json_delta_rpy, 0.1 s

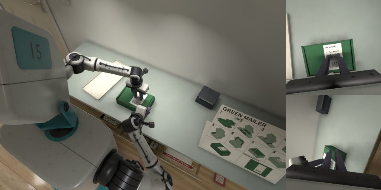R 444 -119 914, 75 2 -66, -66 -9 -75, 14. L 518 -9 877, 11 0 -99, 2 -100 0, 30. Base. Camera 9 -316 1776, 49 27 -83, 50 -87 2

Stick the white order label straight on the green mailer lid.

{"right": {"position": {"x": 0.5, "y": -2.3, "z": 0.5}}, "left": {"position": {"x": -2.7, "y": 0.4, "z": 8.0}}}
